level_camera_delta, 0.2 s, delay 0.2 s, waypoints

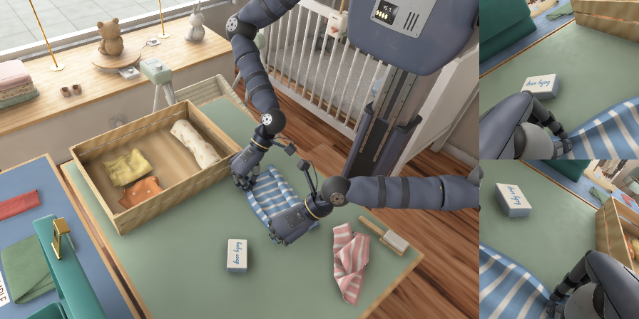R 47 787 629, 7 99 -10, -84 0 -54, 0, tips 15 33 124, 17 46 124, 7 45 63, -10 43 55, -22 42 51. L 124 787 482, -11 97 21, 87 0 48, 0, tips 16 -37 125, 17 -51 125, 7 -45 63, -10 -43 56, -22 -42 51. Base. Camera 1604, 2 72 69, 100 -3 0

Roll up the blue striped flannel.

R509476506501500499500t502515496i503486493m500500501r500500500l501500500 L510477504500500501501t500490497i501509497m500500500r500500500l500500501 B500500501
